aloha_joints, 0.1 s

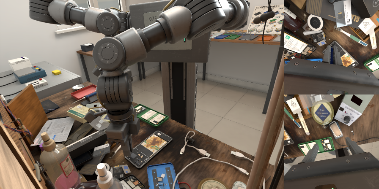R joints 109 19 -107 136 -70 5 49, 370 -140 92, 0 0 -100, -41 -91 0, 88. L joints 100 -11 -120 57 -67 25 -102, 600 -8 43, 1 0 -100, -99 -14 -1, 8. Torso joints 619. Base. Camera 912 215 425, -80 -39 -47, -38 92 -11
[1.737, -0.194, -2.102, 0.990, -1.167, 0.434, -1.773, 0.08, 1.899, 0.336, -1.868, 2.366, -1.221, 0.087, 0.848, 0.80, 0.619, 0.000, 0.000, 0.000]

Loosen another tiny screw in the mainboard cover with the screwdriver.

[1.682, -0.190, -1.989, 0.923, -1.277, 0.342, -1.313, 0.00, 1.899, 0.338, -1.869, 2.363, -1.221, 0.088, 0.843, 0.80, 0.619, 0.000, 0.000, 0.000]
